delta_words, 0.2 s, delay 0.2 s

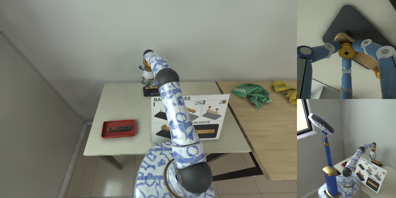R 2 653 657, -1 100 0, 97 1 25, 23, tips 0 -20 146, 18 9 146, -16 10 145. Base. Head -1 52. Camera 1595, 0 79 62, 100 0 0

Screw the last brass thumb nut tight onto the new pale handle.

R near 1 ccw 34 open 5t500497500i502501500m498501500 B500500500 E499500
